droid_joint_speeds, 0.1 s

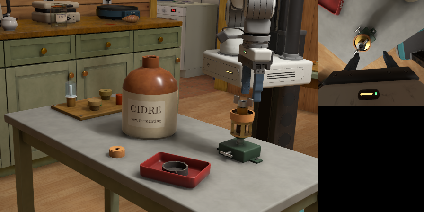R joints -59 50 71 -1 59 -105, 408 570 162, 1 -1 -100, -27 -96 0, 72. Torso joints 487. Camera 1135 1544 455, -41 -87 -27, -91 42 3

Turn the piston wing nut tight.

[0.17, 0.22, -0.44, 0.00, 0.23, -0.66, 0.35, 0.000]
